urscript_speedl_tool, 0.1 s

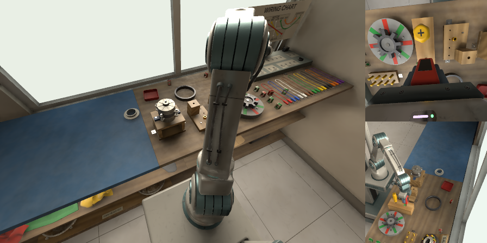R 204 411 598, 1 100 -2, -91 0 -41, 42. Camera 576, 0 76 65, 100 0 0

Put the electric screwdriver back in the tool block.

speedl(in_tool([-0.003, 0.002, 0.028, 0.00, 0.00, 0.00]), a=5)
rq_move(182)
